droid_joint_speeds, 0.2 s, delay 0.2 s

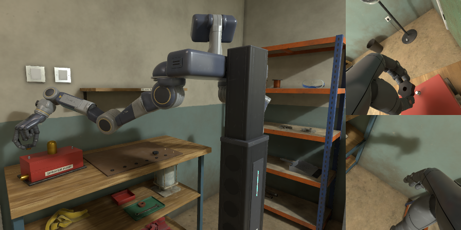R joints 95 50 -17 69 52 -104 -64, 231 -662 114, 0 0 -100, 100 0 0, 96, tips 15 -12 123, 21 106 124, 4 106 125, -13 107 122, -28 104 102. L joints 25 70 14 38 -48 -91 62, 555 599 156, 0 0 -100, 21 -98 0, 26, tips 16 -25 124, 24 -66 125, 7 -66 125, -10 -42 56, -22 -42 51. Torso joints 575. Base. Camera -487 698 398, 74 -66 -13, -67 -74 0

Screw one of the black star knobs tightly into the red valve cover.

[0.00, 0.00, 0.00, 0.00, 0.00, 0.00, 0.00, 0.00, 0.000, 0.000, 0.000, 0.000, 0.000, 0.000, 0.000, 0.000, 0.000, 0.000, 0.000, 0.000, 0.000, 0.000, 0.000, 0.01, -0.13, 0.00, -0.08, 0.02, 0.16, 0.13, 0.88, 0.000, 0.000, 0.000, 0.000, 0.000, 0.000, 0.000, 0.000, 0.000, 0.000, 0.000, 0.000, 0.000, 0.000, 0.000, 0.000, 0.000, 0.000, 0.00]
